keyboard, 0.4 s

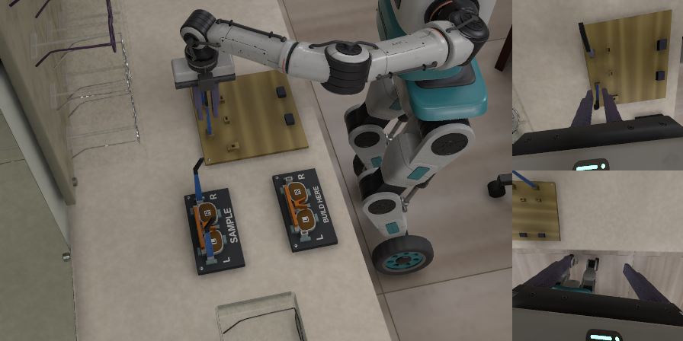R 49 1055 1400, 0 100 0, -9 0 100, 128. L -118 1214 994, 0 100 0, 98 0 20, 23. Base. Camera 1302, 0 83 56, 100 1 0

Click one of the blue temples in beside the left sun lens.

L> f1 x23
